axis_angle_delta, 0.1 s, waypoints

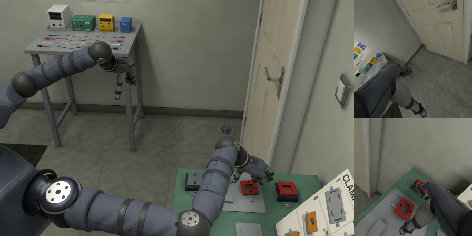R 516 -625 61, 13 4 -99, 49 -87 3, 96, tips 15 -11 123, 23 105 124, 6 105 126, -10 40 66, -21 39 59. L 604 -89 242, 0 0 -100, -100 0 0, 96, tips 15 12 123, 21 -106 124, 4 -106 125, -13 -107 122, -28 -104 102. Base. Camera -346 -717 916, 74 32 -59, 40 -92 0

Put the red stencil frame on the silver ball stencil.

right position: 0.0 0.1 0.0; rotation: -0.26 0.57 -0.78 0.9; gripper: 9.5; thumb: 0.0 0.7 0.1; index: 0.1 -0.4 0.1; middle: 0.0 -0.7 -0.1; ring: 0.0 0.0 0.0; little: 0.0 0.0 0.0
left position: 0.1 0.0 0.0; rotation: -0.05 -0.18 0.98 0.5
